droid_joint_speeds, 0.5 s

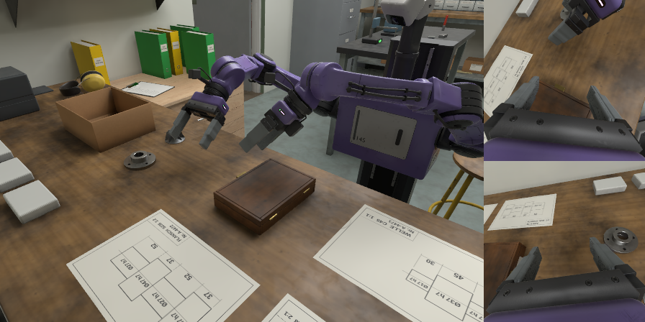R joints 131 45 63 77 79 57 12, 720 -281 101, 81 10 -57, 12 -99 0, 94. L joints 128 -3 68 49 114 64 -51, 643 -130 103, 49 -50 -71, -87 -26 -42, 94. Torso joints 446. Camera 1142 289 461, -62 -58 -53, -67 74 -2

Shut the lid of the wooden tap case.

[0.00, 0.00, 0.00, 0.00, 0.00, 0.00, 0.00, 0.00, 0.23, 0.17, 0.06, 0.18, -0.01, 0.18, 0.01, 0.00, 0.000]
